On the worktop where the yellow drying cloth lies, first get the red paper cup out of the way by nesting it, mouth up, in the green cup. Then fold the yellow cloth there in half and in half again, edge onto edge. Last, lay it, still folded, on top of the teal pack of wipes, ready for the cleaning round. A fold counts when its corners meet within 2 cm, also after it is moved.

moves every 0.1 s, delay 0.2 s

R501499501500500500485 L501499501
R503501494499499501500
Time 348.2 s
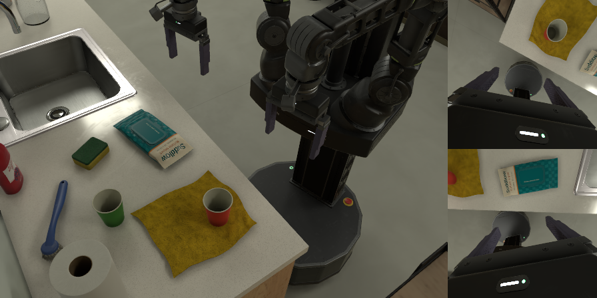C548 R474666482501600500423500564110e532592543 L538666407500600500423500564110e609593454

R505504483497498502500
R508508471495496503500
R511511461493494504500 L501500500
R513512456491494504500
R513512454491494505500
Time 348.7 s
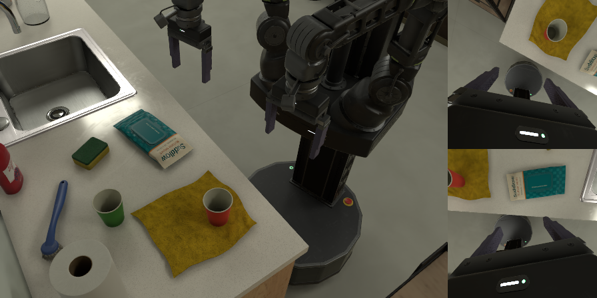C548 R477669473497600495420501560095e530592543 L538665407500600500423500564110e609593454

R513512452491493505500
R513512452491493505500
R513513452490494505500
R514513452490494505500
R514513452490493505500
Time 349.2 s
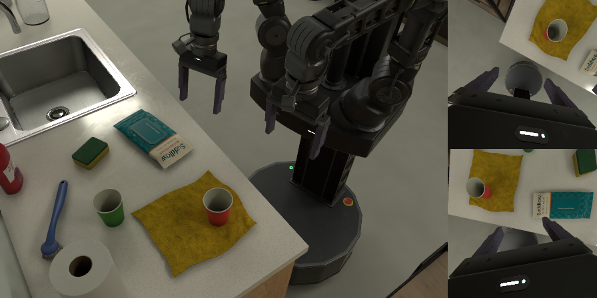C548 R484676447490597479413502550095e516595542 L538666407500600500423500564110e609593454

R514514452490493505500
R514515453491494505500
R513515453491494505500
R513515454491494505500e480517469
R513515455491494505500
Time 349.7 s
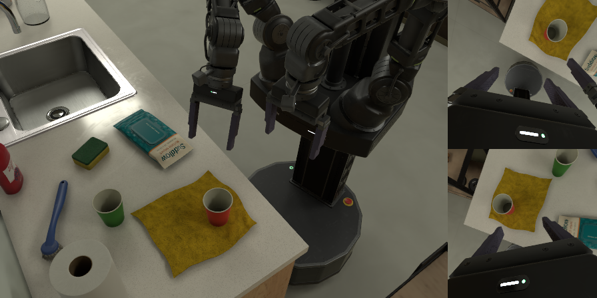C548 R492684421486591462408502539095e496604531 L538666407500600500423500564110e609593454

R511513461492494504500
R508510470493495503500
R505506482
R502502493498499502500
hold
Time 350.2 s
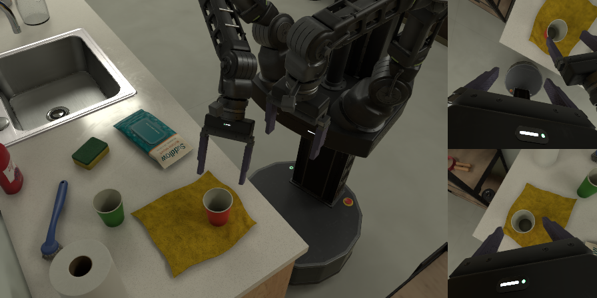C548 R498692400485585449404501529095e489611516 L538666407500600500423500564110e609593454

hold
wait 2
R500499501
R500498502
hold
hold
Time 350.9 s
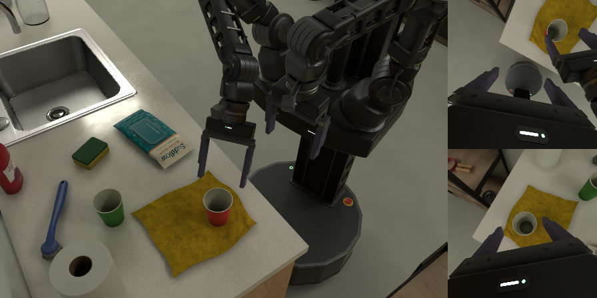C548 R498692399484584448404500529095e489612514 L538666407500600500423500564110e609593454

R500501500
R499507498
R499514496
R498521494
R496526492
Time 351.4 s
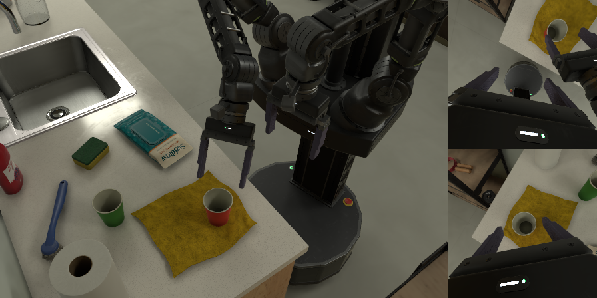C548 R498693399484584448404500529095e489612514 L538666407500600500423500564110e609593454

R497526492
R497523493e493513487
R499516494e494511490
R499510496500501500500
R500504498
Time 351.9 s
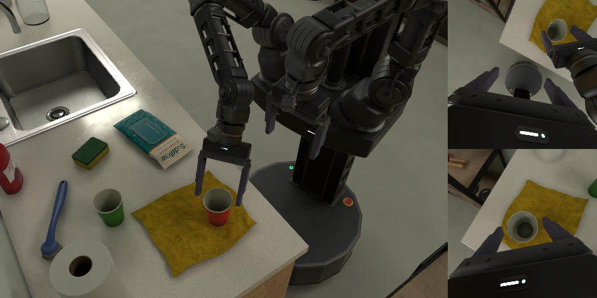C548 R496706395484584448404500529095e486618506 L538666407500600500423500564110e609593454

R500501500
hold
R500499501500500500497
R500499501500500500496
R501499501
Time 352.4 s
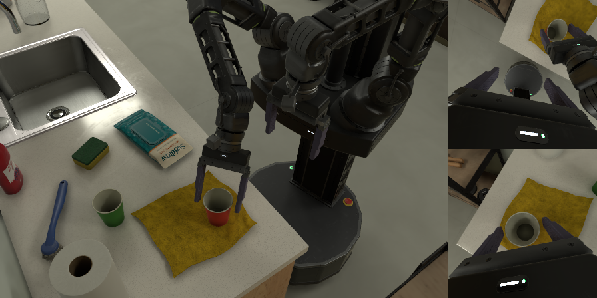C548 R495710393484584448404500529095e485620504 L538666407500600500423500564110e609593454

hold
R501499501499500500497
hold
R500499501500500500497
hold
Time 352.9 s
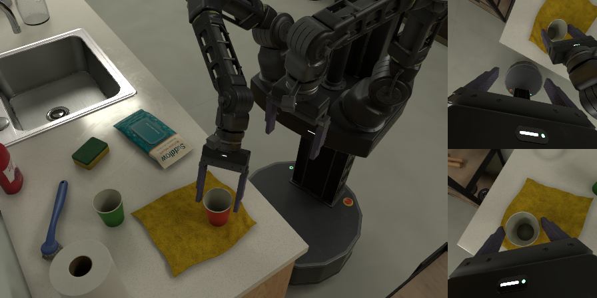C548 R496710393484584448404500529088e485620504 L538666407500600500423500564110e609593454

R501499500500500500497
hold
R501499501500500500497
hold
R500499501500500500497
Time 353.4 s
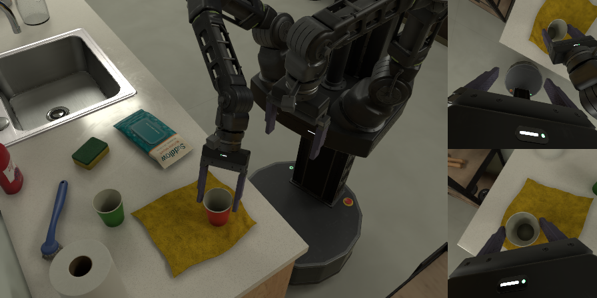C548 R495709393484584448404500529082e485620504 L538666407500600500423500564110e609593454

hold
R500499501500500500497
hold
R501499501500500500497
hold
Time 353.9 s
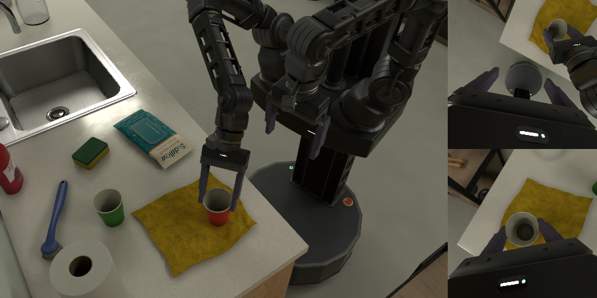C548 R495709393484584448404500529073e485620505 L538666407500600500423500564110e609593454

hold
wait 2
R501499500500500500497
R501499500500500500496
R501499501500500500509
R501500501500500500497
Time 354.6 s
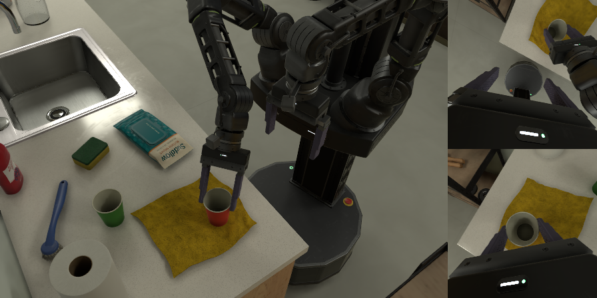C548 R495709393484584448404500529070e485620504 L538666407500600500423500564110e609593454

R501500501500500501496
R501499501500500501509
hold
hold
R500499500499500500497
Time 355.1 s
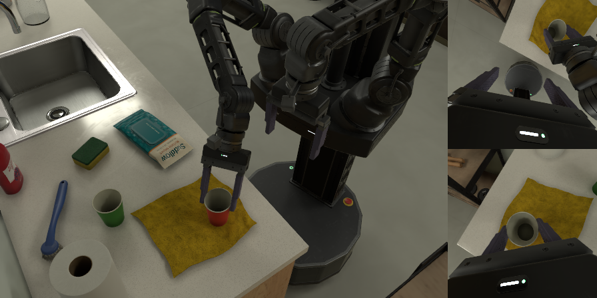C548 R496709393484584448404499529067e485620504 L538666407500600500423500564110e609593454

hold
R500500501500500500500
R501499501500500500509
R501499501500500500497
R501499501500500500496
R500498501500500500509
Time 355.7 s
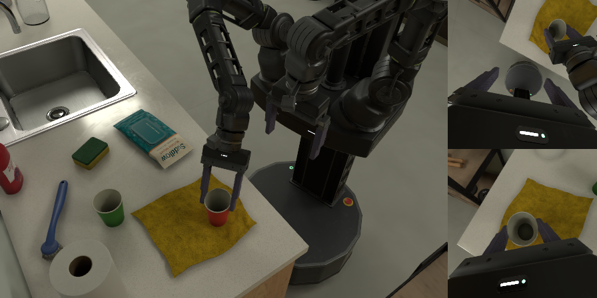C548 R496710393484584448404500529066e485620504 L538666407500600500423500564110e609593454

R499491501
R496482501500501500497
R488474501500504500496
R479470501500506500509
R468468501500509500500
R460469501500511500500e498499505
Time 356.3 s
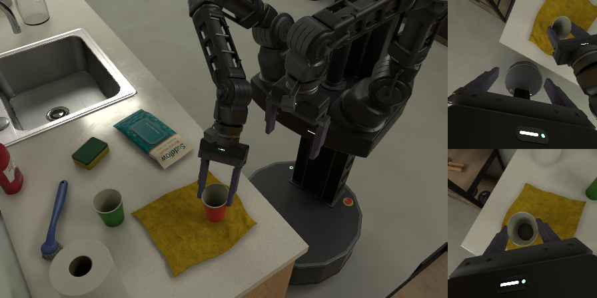C548 R494704393483584448405500531065e486618507 L538666407500600500423500564110e609593454

R454474502500512500500e496503503
R450481502500512500500e496505500
R448487502500512501500e495507496
R447492502500511501500
R446496502499511501500
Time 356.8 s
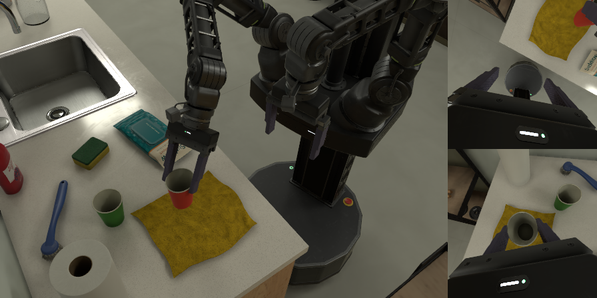C548 R470688393473584453413500550064e485617509 L538666407500600500423500564110e609593454

R446497502499511500500
R446497502500510500500
R449497501500509501500
R459497501500508501500
R471497501499506501500
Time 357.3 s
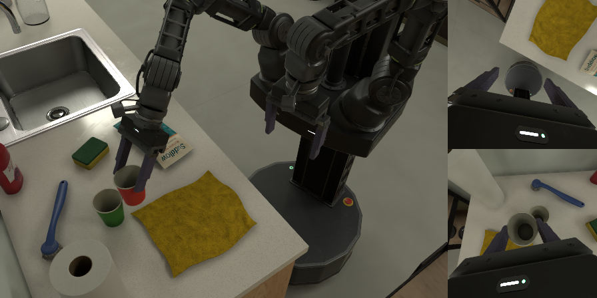C548 R440686393465584460425501567065e482624504 L538666407500600500423500564110e609593454

R484498501
R495498501500501501500
hold
hold
hold
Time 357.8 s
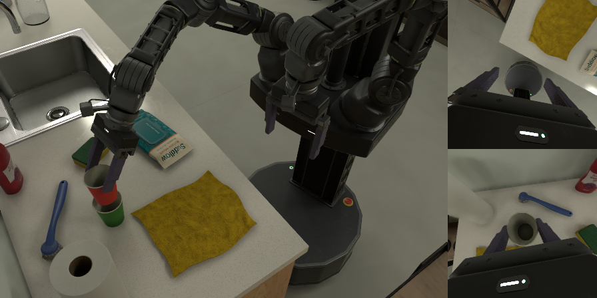C548 R426685393460584463432500573065e481629499 L538666407500600500423500564110e609593454

hold
R502499500
hold
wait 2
R500506501
R499515501e495507501
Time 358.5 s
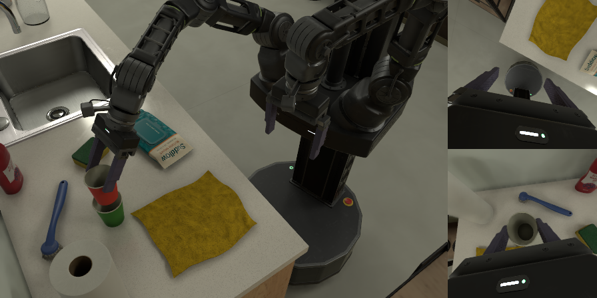C548 R426685393460584463432500573065e481629499 L538666407500600500423500564110e609593454

R499522501e494509502
R499525501e495508501
R500524501e495508500
R501521501
R501514501
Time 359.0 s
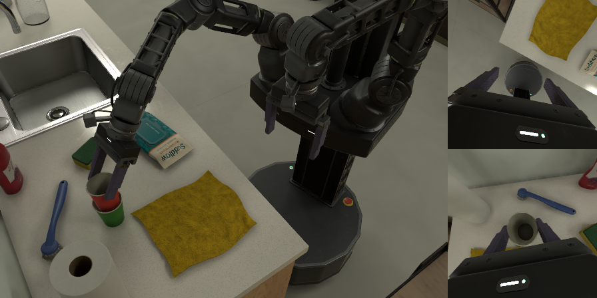C548 R426693393460584463432500573065e479632499 L538666407500600500423500564110e609593454

R501508501499500500529
R501503501
R501500501
hold
hold
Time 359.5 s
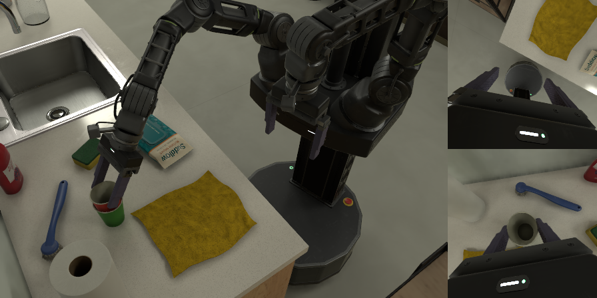C548 R425702393460584462432500573065e477634500 L538666407500600500423500564110e609593454

hold
hold
hold
hold
hold
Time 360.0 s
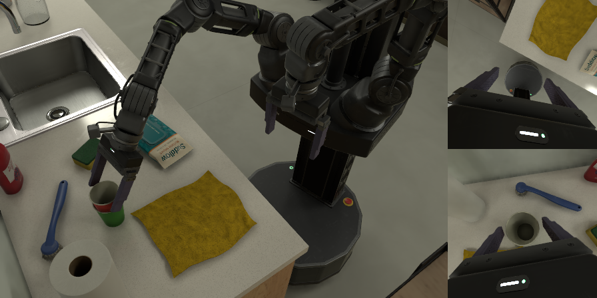C548 R425702393460584462432500573094e477634500 L538666407500600500423500564110e609593454

R503492503501499500500 L500501501497502503500
R506484505 L499503500495505505500
R509477507501498500500 L500505499493507508500
R510474508501497500460 L499507499491509509460
R512475509502495500460 L497509499491511509460
R514481510504493500460 L495511499492513507460
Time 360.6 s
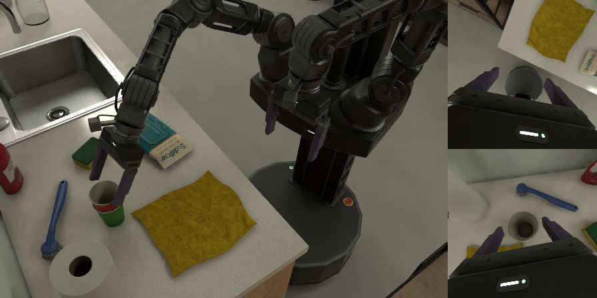C548 R427697395461584463431500572094e478630502 L537667407495600495427500568110e617593452

R516491510505491501500 L494513498495514503500
R519500510505488500460 L493515497497516500500
R521506510506486500464 L492517497498517498460
R522508511507486500500 L492518497499517497460
R523508510507486500500e497501507 L493518497499518496460
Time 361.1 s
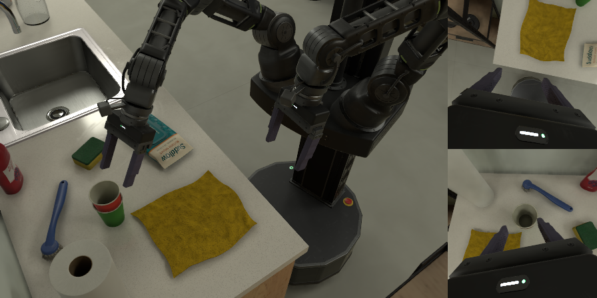C548 R435689400466586463420494560067e480624508 L534674405481597485448503585092e624594449

R522509511507485500500 L493517497499518496466
R523510511507485500500 L492517497499518497500
R523509511507486500500 L493518496499518497500
R523509510507486500500 L493518496499518496500
R522509510507485500500 L493518497499517496500
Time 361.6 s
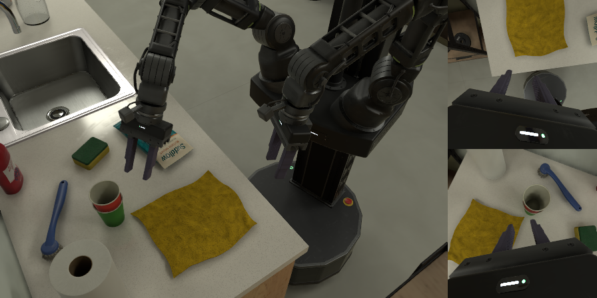C548 R447694406475591466407488534040e479623512 L530684403484598490480507598047e610593452

R522509511507485500500 L493517497499517497500
R522509512507485500500 L493517496499518497500
R522509511507486500500 L493517496499518497500
R523509511507486500500 L493518496499518496500
R523509511507485500500e497504500 L493518496499518496500
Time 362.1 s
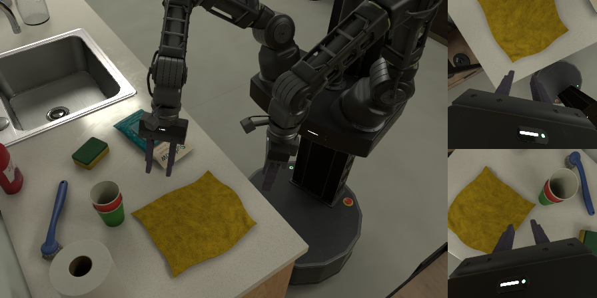C548 R459699412484595472401484505040e479623514 L525695401488599493514508599040e598595450

R522509511507485500500 L493518497499518497500
R523511512507486500500 L493518496499518497500e481509495
R525513512507485501500 L493519496499517498500
R528516514507485500500 L493519496498517499500
R531519515507485500500 L493520496498518499500
